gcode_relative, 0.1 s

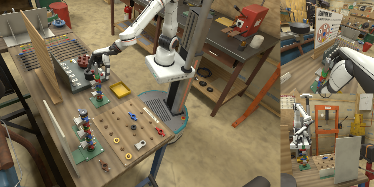R 628 185 238, 31 23 -92, 60 -80 0, 85, tips 22 -6 177, 21 139 178, 9 61 105, -14 57 94, -30 56 84. Base. Camera 755 1105 983, -30 -64 -71, -93 35 8

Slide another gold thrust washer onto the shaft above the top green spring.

G91 G1 X-12.2 Y-3.2 Z6.3 A-0.2 B0.3 C0.2 S71.2
M100 (thumb) 0.1 3.2 0.0
M100 (index) -0.3 -5.0 0.2
